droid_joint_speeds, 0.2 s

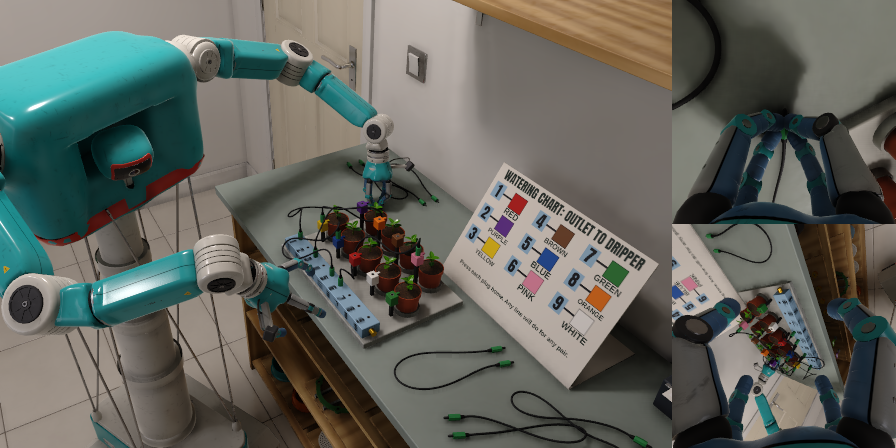R joints 56 22 -31 74 72 -78 -137, 565 -38 247, 13 63 -76, -99 6 -12, 100, tips 0 -57 124, 57 0 123, 0 57 123, -57 0 123. L joints 6 74 -31 76 92 -56 163, 343 591 18, 13 -17 -98, 99 -8 15, 7, tips 0 8 122, 8 0 121, 0 -13 124, -14 0 124. Torso joints 566. Base. Camera 1094 -653 1003, -47 66 -59, 81 58 0

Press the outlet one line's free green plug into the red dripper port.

[0.00, 0.00, 0.00, 0.00, 0.00, 0.00, 0.00, 0.20, 0.000, 0.000, 0.000, 0.000, 0.000, 0.000, 0.000, 0.000, 0.000, 0.000, 0.000, 0.000, -0.26, 0.13, 0.07, 0.16, 0.04, 0.19, 0.35, 1.00, 0.000, 0.000, 0.000, 0.000, 0.000, 0.000, 0.000, 0.000, 0.000, 0.000, 0.000, 0.000, 0.000, 0.000, 0.000, 0.00]
